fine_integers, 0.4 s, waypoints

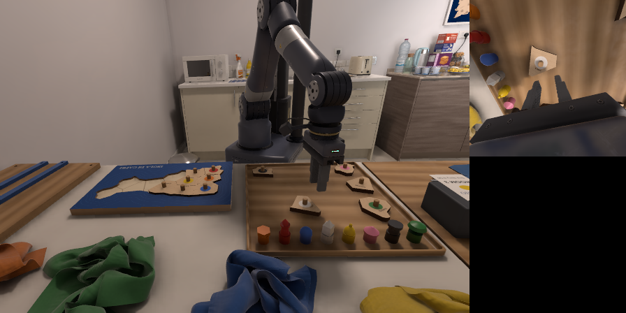R 413 327 873, -1 0 -100, -82 -57 1, 31. Base. Camera 944 394 1170, -80 -45 -40, -47 88 -4
41329,32746,87288,27822,-14468,-43,3050,0,0,0

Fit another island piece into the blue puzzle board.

37513,45420,86612,27757,-14587,-35,3050,-3,-4,0
